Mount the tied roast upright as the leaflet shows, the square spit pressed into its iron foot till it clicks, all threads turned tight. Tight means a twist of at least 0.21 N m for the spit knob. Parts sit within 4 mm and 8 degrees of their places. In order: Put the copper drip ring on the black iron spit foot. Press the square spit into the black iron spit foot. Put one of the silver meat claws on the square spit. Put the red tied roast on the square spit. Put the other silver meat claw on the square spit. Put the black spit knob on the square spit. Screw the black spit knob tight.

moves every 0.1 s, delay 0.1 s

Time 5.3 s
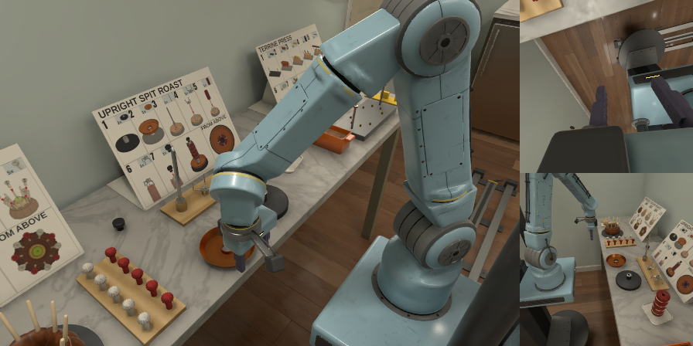C537 R496639369500600500564500577056e555530371

R482521546
R482522546
R482522545500501501496
R483522546
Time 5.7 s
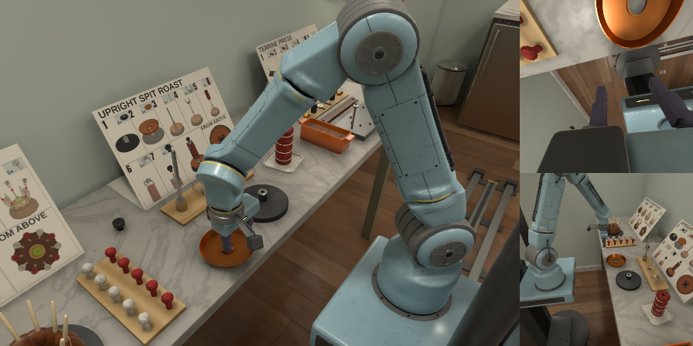C537 R488649389500600500564500577053e542535377

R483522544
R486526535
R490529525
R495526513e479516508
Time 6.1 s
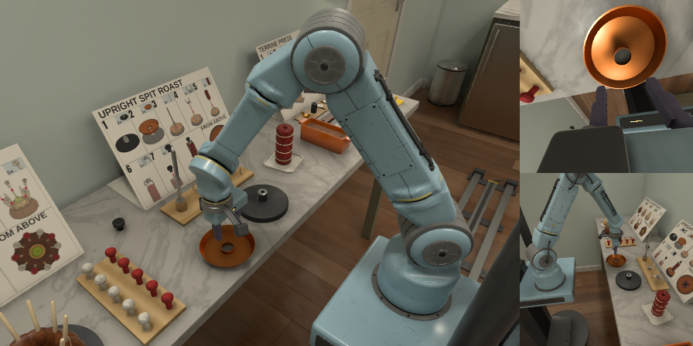C537 R482660406500600500565500576051e529543387

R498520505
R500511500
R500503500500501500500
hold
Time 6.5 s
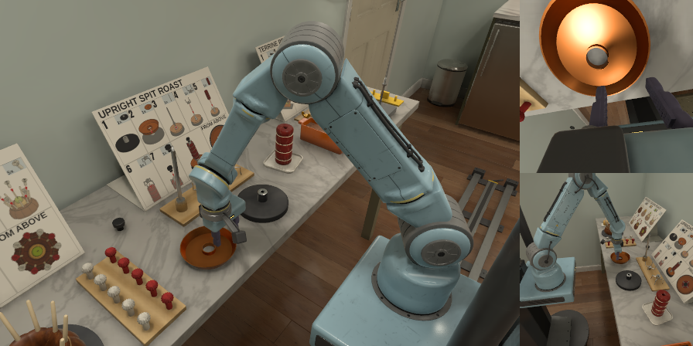C537 R481667409500600500565500576051e523548389

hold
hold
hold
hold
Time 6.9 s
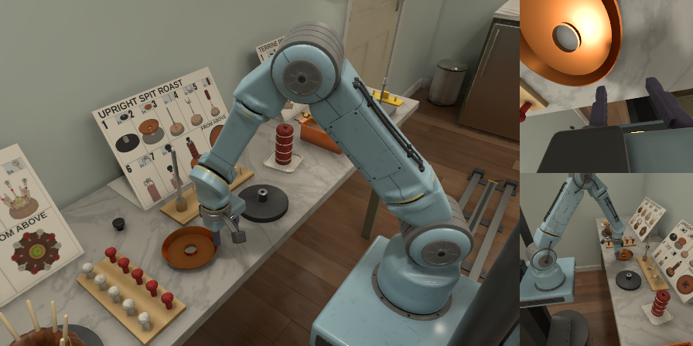C537 R481667409500600500565500576051e523548389

R490500499500499500500
R479500499500498500500
R473501498500497500500
R472500498500497500500
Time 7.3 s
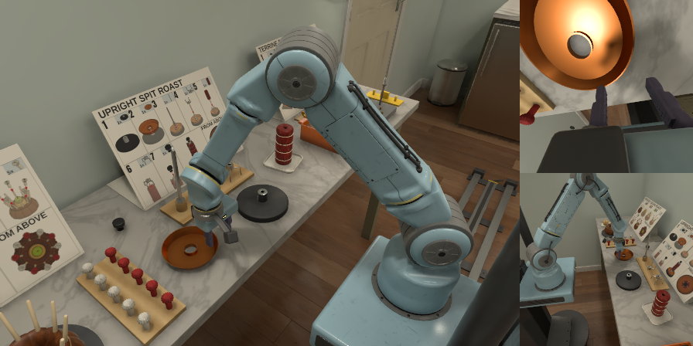C537 R475667408500600500564500577051e521550389

R477500498
R483500498500499500500
R492500499
hold
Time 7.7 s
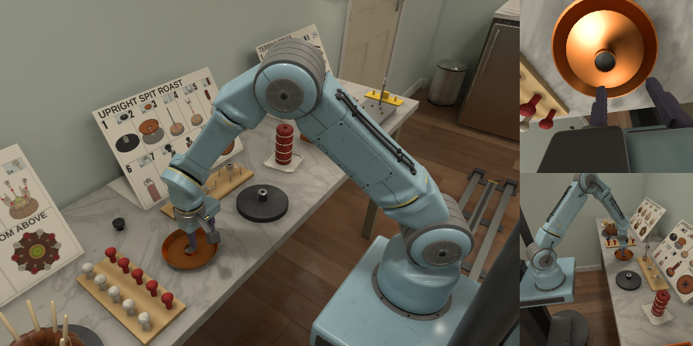C537 R466667407500600500561500579051e516554388

hold
hold
hold
R492500500
R484500499
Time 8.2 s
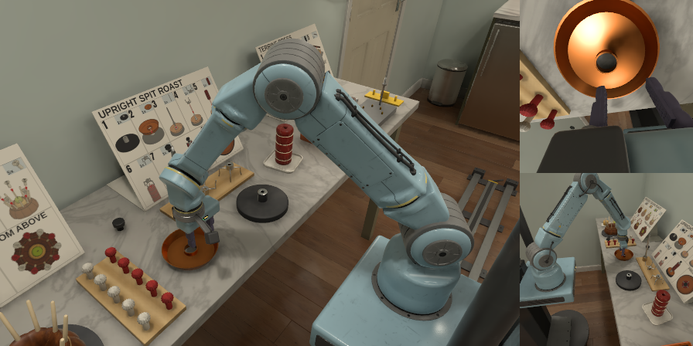C537 R465667408500600500562500579051e516554388

R483500499
R487500500
R493500500
hold
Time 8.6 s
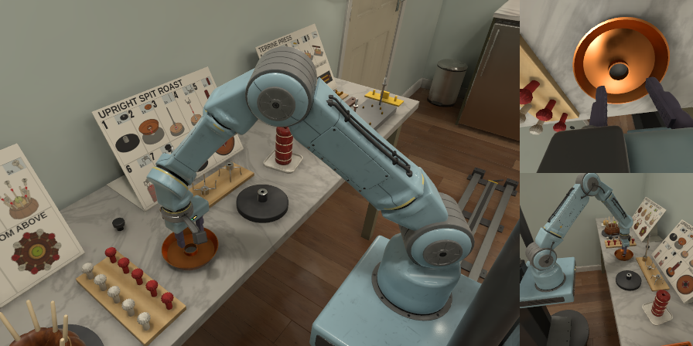C537 R459667407500600500561500579051e513557387

hold
hold
hold
R500506500
R499513500
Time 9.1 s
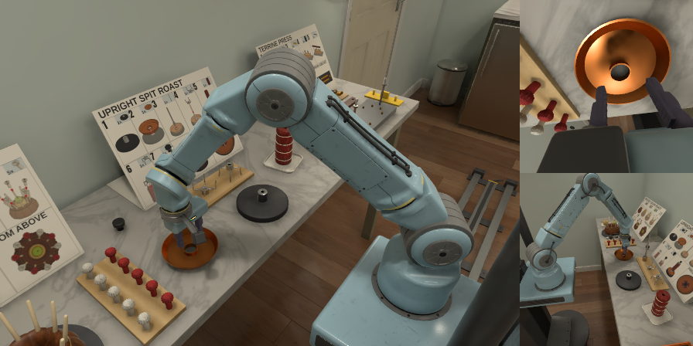C537 R459667407500600500562500579051e513557387

R499517501
R500516501
R501514501
R501511501
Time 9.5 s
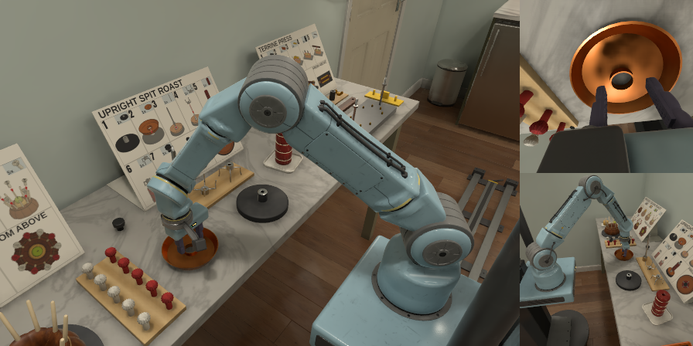C537 R459673407500600500561500579051e510561388

R502507501
R502502502
R501500501
hold
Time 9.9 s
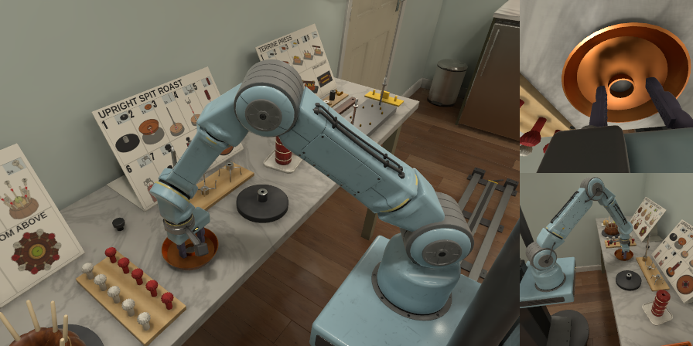C537 R459676408500600500562500579051e509563389

R500500500500500500460
R500500500500500500460
R500500500500500500460
R500500500500500500460
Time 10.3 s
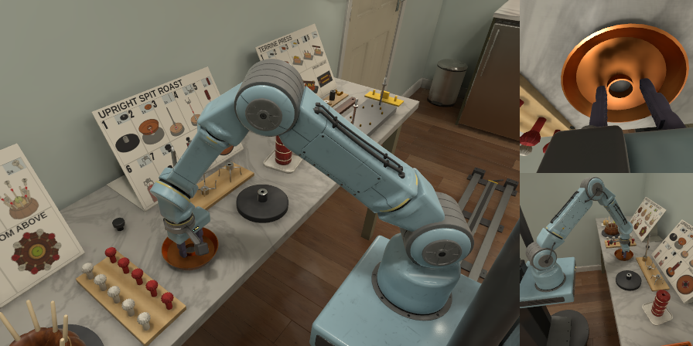C537 R459676408500600500562500579038e509562389

R500500500500500500490
R500500500500500500490
R500500500500500500490
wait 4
R500488500
R503476503
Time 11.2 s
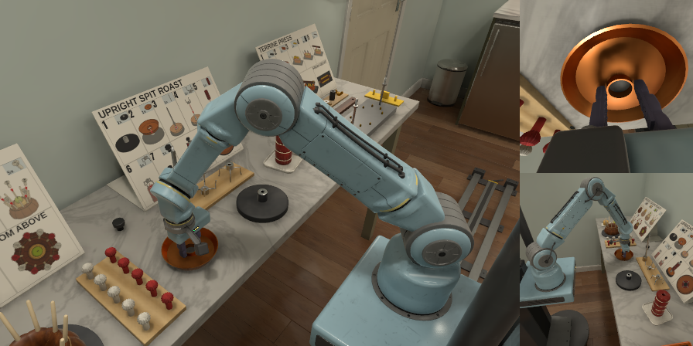C537 R459676408500600500562500579036e509562389

R514470513
R525471525
R532472532
R535475533
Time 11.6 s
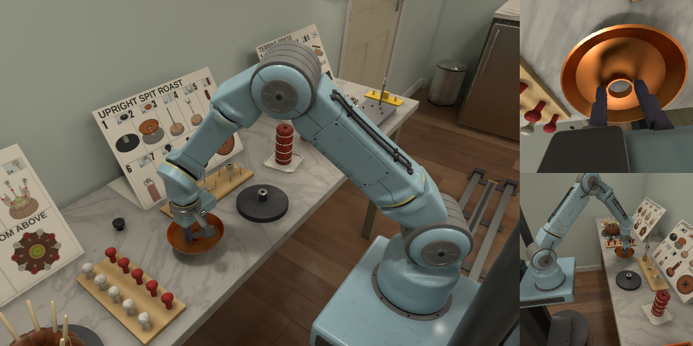C537 R465665414500600500562500579036e516554391

R536480534
R537483536
R539488537
R539494537500500500500
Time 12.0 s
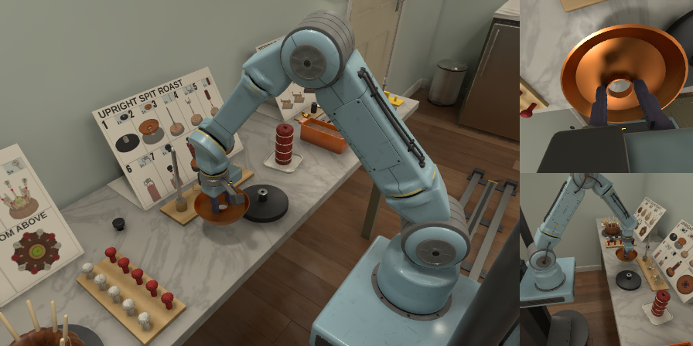C537 R481656429500600500562500579036e529545399

R538501537
R536504536
R531506530
R524508523
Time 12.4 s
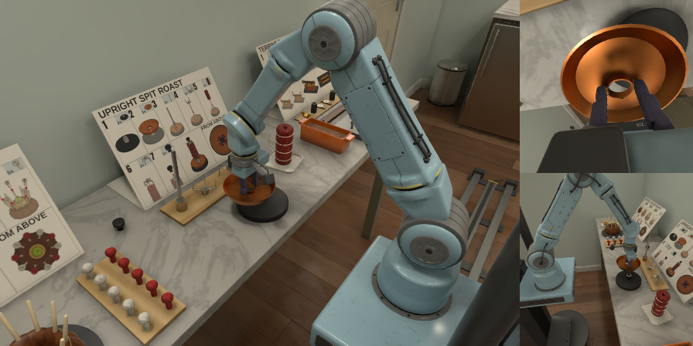C537 R498655445500600500562500579036e537542409

R515513514
R507515507
R502509502
hold
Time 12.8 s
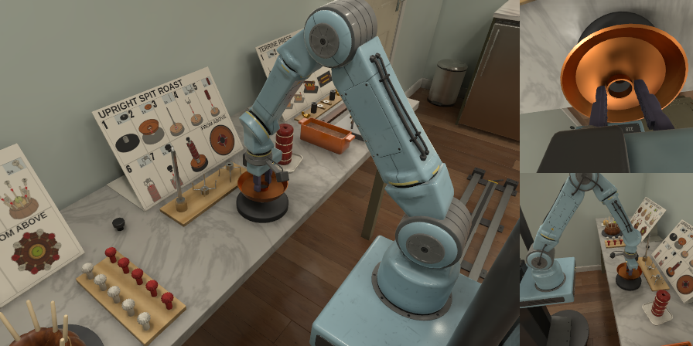C537 R505661452500600500561500579036e538544415

hold
hold
R500500500
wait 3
R500501501
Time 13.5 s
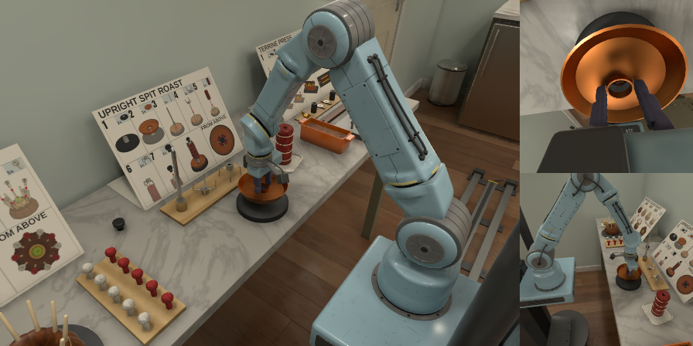C537 R505661452500600500562500579036e538545415

R499503502
R499507501
R499510500
R500514500
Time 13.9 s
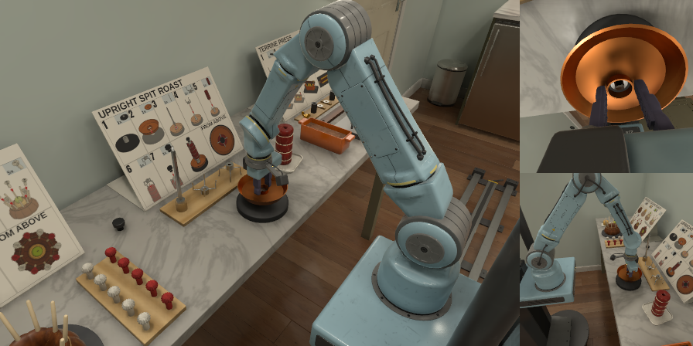C537 R505664452500600500561500579036e537546416

R500515500
R500513500
R501509500
R501505500
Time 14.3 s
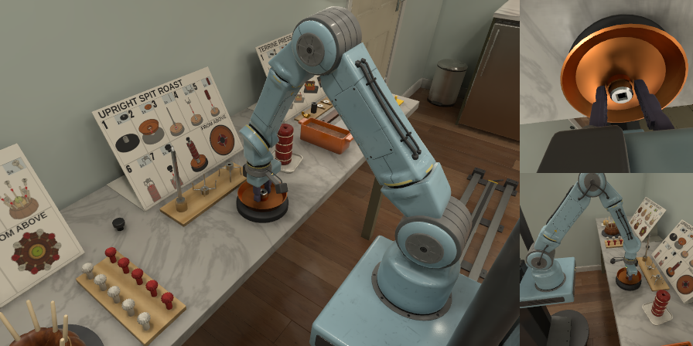C537 R505670452500600500561500579036e534549419

R500502500500500500514
R500500500
hold
hold
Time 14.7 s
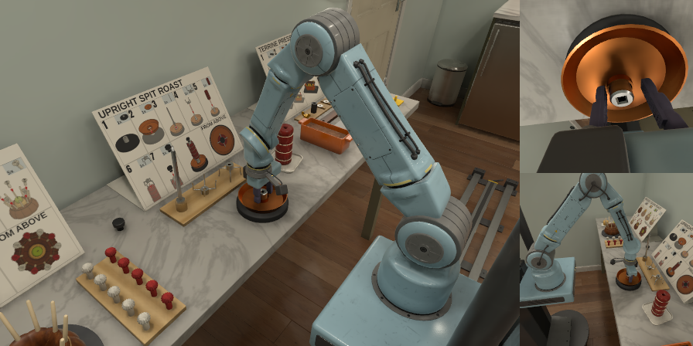C537 R505670452500600500561500579050e533550420

hold
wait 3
R499487499
R497474498500500500497
R489463498
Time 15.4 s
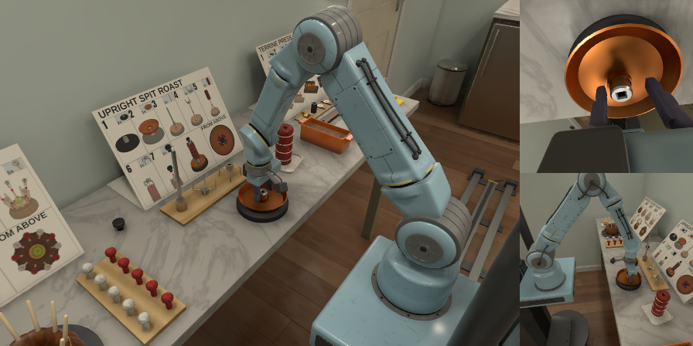C537 R504667452500600500562500579050e534549419

R479460498500500500494
R470461497
R464465496500500500496
R461466497
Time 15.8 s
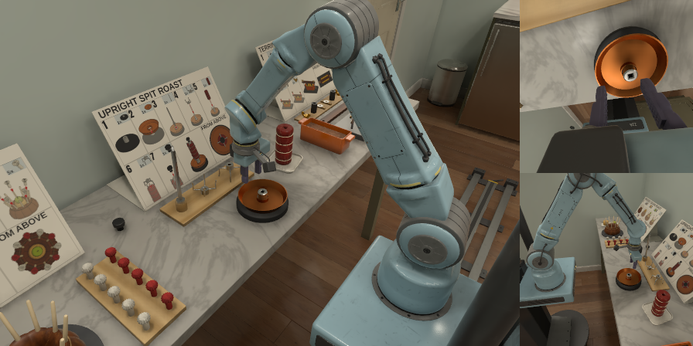C537 R495650451500600500562500579042e538543411

R460466496500499500496
R461466496
R461467496499500500496
R461466496
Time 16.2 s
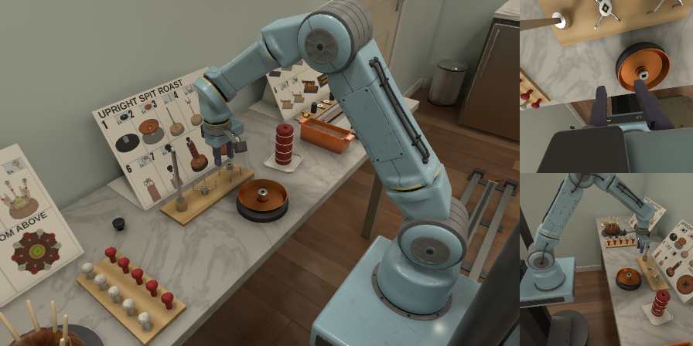C537 R477635449500600500561500579034e535543407

R461466496500500500497
R461466496
R461468497500500501497
R464479497
